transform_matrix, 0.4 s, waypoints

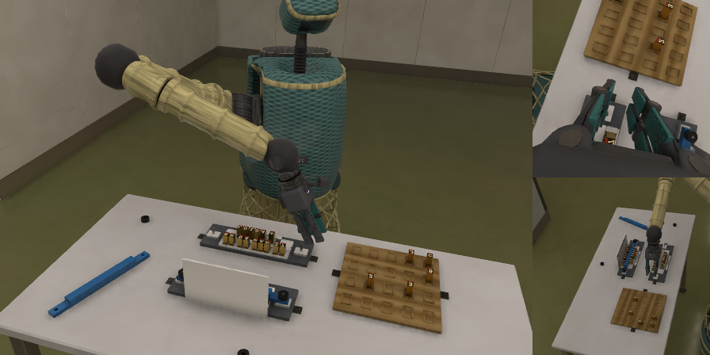R 625 -3 981, 13 41 -90, 95 -30 0, 31. Base. Camera 1622 -180 1703, -87 4 -49, 3 100 2
matrix: 0.273 0.953 0.131 0.625 0.863 -0.303 0.405 -0.003 0.426 0.002 -0.905 0.981; gripper: 0.031
base: 0.000 0.000 0.000

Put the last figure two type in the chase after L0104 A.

matrix: 0.270 0.953 0.135 0.694 0.861 -0.302 0.410 0.088 0.431 0.006 -0.902 0.981; gripper: 0.035
